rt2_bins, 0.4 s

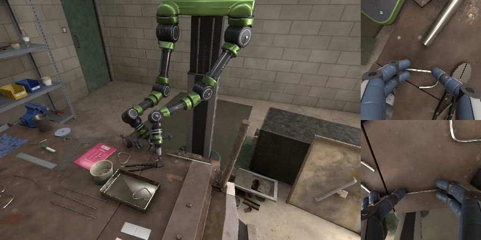R 553 -217 856, 0 0 -100, -6 -100 0, 55, tips 0 -37 145, 12 35 147, -12 35 146. L 577 -108 857, -1 -1 -100, 86 52 -2, 38, tips 0 28 145, 12 -27 147, -12 -27 146. Camera 1288 271 1628, -79 -27 -55, -32 95 0

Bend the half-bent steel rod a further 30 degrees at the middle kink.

0 128 129 124 127 122 130 140 128 128 128 128 130 128 128 128 128 128 127 125 136 129 127 177 128 128 128 128 129 127 128 128 128
